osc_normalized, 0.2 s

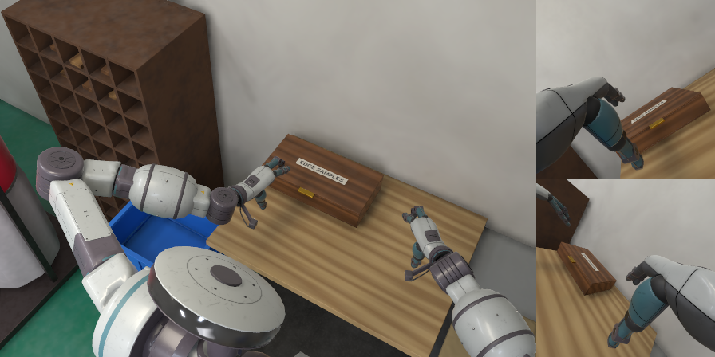R 718 -211 234, 36 25 -90, 74 52 43, 119, tips 21 -14 152, 30 128 154, 5 130 155. L 696 248 206, 57 -5 -82, -81 9 -58, 119, tips 21 14 152, 30 -130 153, 6 -130 154. Base. Camera -220 -305 1524, 54 34 -77, 52 -85 -1

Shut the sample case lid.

[-0.008, -0.004, 0.003, 0.000, 0.002, -0.005, -1.00, 0.000, 0.000, 0.000, 0.000, 0.000, 0.000, 0.000, 0.000, 0.000, -0.003, 0.008, 0.010, 0.002, 0.006, -0.006, -1.00, 0.000, 0.000, 0.000, 0.000, 0.000, 0.000, 0.000, 0.000, 0.000, 0.000, 0.000, 0.000]
